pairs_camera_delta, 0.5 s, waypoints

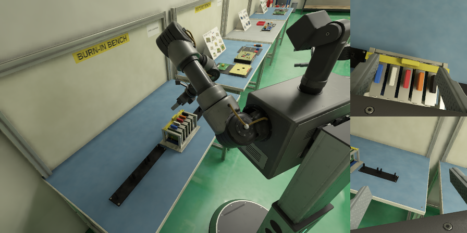R 703 -345 1050, -89 -3 46, 24 -89 40, 110. L 14 -71 1017, -50 41 77, 53 -56 64, 80. Base. Camera 842, -6 -78 -63

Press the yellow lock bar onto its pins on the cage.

R: position x=-1 y=+0 z=+0 rotation rx=+0.0 ry=+0.1 rz=+0.0 | L: position x=+7 y=-9 z=-22 rotation rx=-0.3 ry=-0.3 rz=-0.2 | base forward=+0 left=+0 turn_left=+0.0
